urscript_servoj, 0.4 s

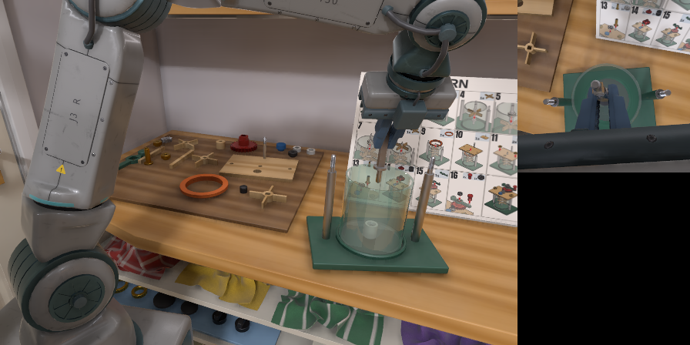R joints 37 16 -48 90 45 83 -99, 295 -432 207, 53 7 -84, 14 -99 0, 10. Torso joints 393. Base. Camera -259 -333 390, 89 17 -42, 19 -98 0
servoj([0.6455, 0.2738, -0.8381, 1.5726, 0.7778, 1.4538, -1.7309])
rq_move(233)
set_torso([0.393])
set_base([0.000, 0.000, 0.0000])

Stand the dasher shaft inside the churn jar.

servoj([0.6600, 0.3063, -0.8078, 1.7255, 0.8206, 1.3165, -1.8498])
rq_move(255)
set_base([0.000, 0.000, -0.0002])
